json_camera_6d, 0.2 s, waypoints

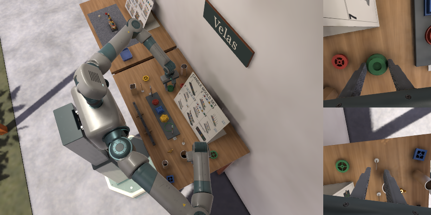R 207 321 1318, 6 44 89, -98 19 -4, 34. L 67 -157 1702, 6 45 89, -90 42 -15, 56. Base. Camera 2335, -6 -45 -89
{"right": {"position": [0.207, 0.321, 1.318], "rotation": [0.190, 0.875, -0.446, -0.980, 0.195, -0.036], "gripper": 0.034}, "left": {"position": [0.067, -0.157, 1.702], "rotation": [0.439, 0.790, -0.428, -0.896, 0.418, -0.148], "gripper": 0.056}, "base": [0.000, 0.000, 0.000]}

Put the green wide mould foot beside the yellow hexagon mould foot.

{"right": {"position": [0.206, 0.321, 1.318], "rotation": [0.190, 0.875, -0.446, -0.980, 0.195, -0.036], "gripper": 0.034}, "left": {"position": [0.064, -0.154, 1.660], "rotation": [0.440, 0.789, -0.429, -0.896, 0.418, -0.149], "gripper": 0.046}, "base": [0.000, 0.000, 0.000]}
